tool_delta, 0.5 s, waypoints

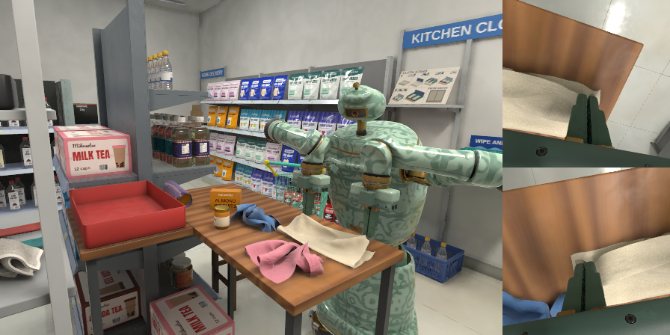R 180 319 897, -5 100 -3, 64 1 -77, 1. L 313 317 742, -5 100 -4, 64 0 -77, 2. Base. Camera 374, 0 20 98, 100 -2 0

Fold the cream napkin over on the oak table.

R505500515499507499499 L505500516500507500502 B500500500
